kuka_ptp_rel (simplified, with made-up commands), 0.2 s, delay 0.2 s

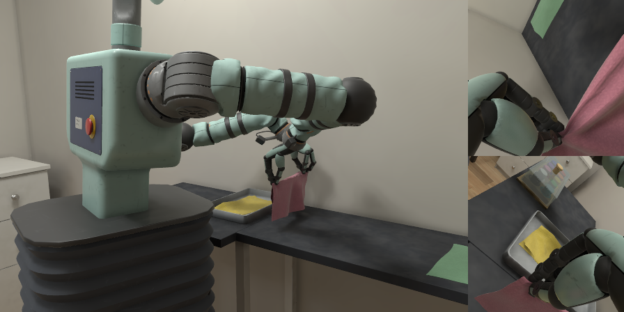R joints 78 45 -79 97 124 -58 -30, 426 -18 140, 0 0 -100, -22 97 0, 0, tips 13 35 104, 19 43 105, 3 42 105. L joints 55 23 -35 81 74 -79 -8, 582 29 139, 26 7 -96, -34 94 -2, 0, tips 9 -32 103, 18 -38 104, 4 -42 103. Torso joints 284. Base. Camera -328 -924 429, 55 81 -18, 82 -57 -2

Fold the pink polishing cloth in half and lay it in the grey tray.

R: PTP_REL {A1 0.13, A2 -0.45, A3 0.04, A4 -0.57, A5 0.14, A6 -0.14, A7 -0.04}
R: GRIP(0.5)
L: PTP_REL {A1 -0.04, A2 0.22, A3 -0.01, A4 0.09, A5 0.00, A6 0.09, A7 -0.62}
